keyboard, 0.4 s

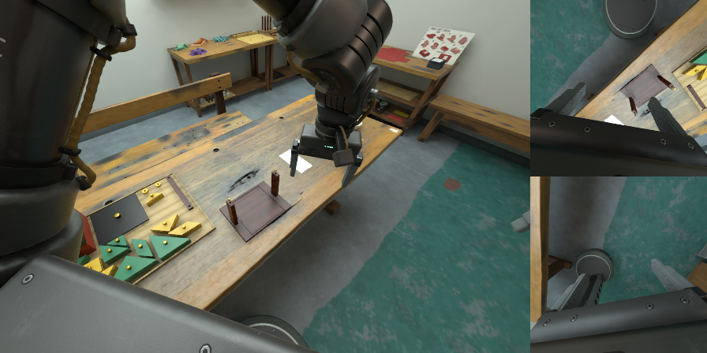R 549 338 163, 0 100 0, 96 0 -28, 110. L 126 339 308, 0 100 0, -96 0 27, 110. Base. Head 16 48. Camera 1547, 0 74 67, 100 0 0

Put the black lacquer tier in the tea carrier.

B 43 2 4.6
